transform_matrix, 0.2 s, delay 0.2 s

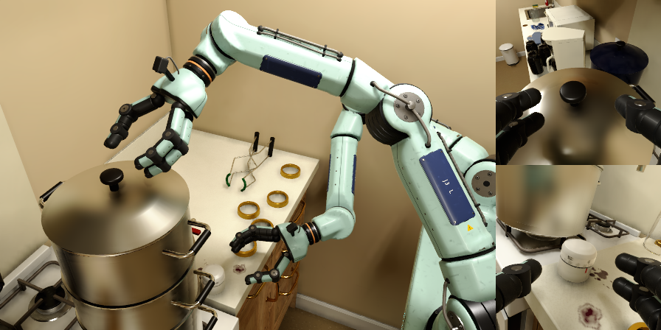R 597 114 66, 70 68 -21, 71 -68 19, 82, tips 0 -53 177, 15 51 178, -15 52 178. L 711 333 522, 29 82 -50, 95 -33 1, 82, tips 0 53 177, 15 -51 178, -15 -51 178. Camera 253 833 951, 34 -74 -58, -91 -42 -1
right matrix: 0.017 0.709 0.705 0.597 0.284 -0.679 0.677 0.114 0.959 0.188 -0.213 0.066; gripper: 0.082; thumb: 0.000 -0.053 0.177; index: 0.015 0.051 0.178; middle: -0.015 0.052 0.178
left matrix: 0.152 0.945 0.289 0.711 0.475 -0.326 0.817 0.333 0.867 0.013 -0.498 0.522; gripper: 0.082; thumb: 0.000 0.053 0.177; index: 0.015 -0.051 0.178; middle: -0.015 -0.051 0.178

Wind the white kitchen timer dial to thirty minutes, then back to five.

right matrix: 0.018 0.709 0.705 0.597 0.284 -0.679 0.677 0.114 0.959 0.188 -0.213 0.065; gripper: 0.083
left matrix: 0.109 0.973 0.201 0.696 0.552 -0.228 0.802 0.238 0.826 0.024 -0.563 0.497; gripper: 0.084; thumb: 0.000 0.054 0.177; index: 0.015 -0.052 0.178; middle: -0.015 -0.052 0.178
